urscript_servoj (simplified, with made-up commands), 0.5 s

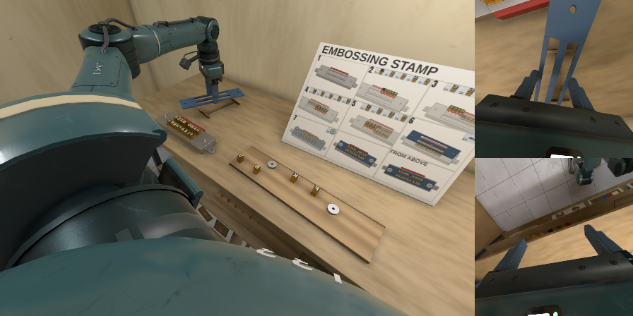R joints 40 112 -14 123 -60 103 -154, 260 -404 257, 0 0 -100, 0 100 0, 110. L joints 101 72 -108 57 97 -85 -33, 443 622 74, 0 0 -100, 29 96 0, 58. Torso joints 336. Base. Head 49 47. Camera 81 61 443, 45 52 -73, 76 -65 0
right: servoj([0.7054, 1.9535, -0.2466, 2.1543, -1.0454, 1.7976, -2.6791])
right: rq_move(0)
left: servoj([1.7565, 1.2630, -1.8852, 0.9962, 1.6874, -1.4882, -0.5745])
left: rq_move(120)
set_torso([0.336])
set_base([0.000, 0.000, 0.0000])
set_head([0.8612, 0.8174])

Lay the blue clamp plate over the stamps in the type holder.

right: servoj([0.7075, 1.9538, -0.2491, 2.1544, -1.0458, 1.7969, -2.6801])
left: servoj([1.8001, 1.6159, -1.8157, 1.4913, 1.5602, -1.5627, -1.0903])
left: rq_move(143)
